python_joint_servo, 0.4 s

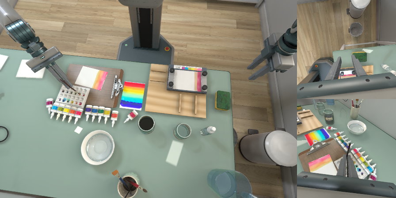R joints 103 68 -109 119 -95 39 8, 622 -265 114, 48 49 -73, 71 -71 0, 5. L joints 132 77 -122 103 -79 97 -64, 496 543 178, 0 0 -100, 100 4 0, 40. Torso joints 557. Base. Camera 863 145 770, -31 -5 -95, -12 99 -1
right.servo_j([1.790, 1.189, -1.897, 2.077, -1.655, 0.673, 0.139])
right.gripper.move(0.005)
left.servo_j([2.303, 1.338, -2.133, 1.793, -1.383, 1.685, -1.115])
left.gripper.move(0.040)
torso.move(0.557)
base.move(0.000, 0.000, 0.000)

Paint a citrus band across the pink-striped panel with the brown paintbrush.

right.servo_j([1.787, 1.179, -1.895, 2.080, -1.666, 0.678, 0.156])
right.gripper.move(0.000)
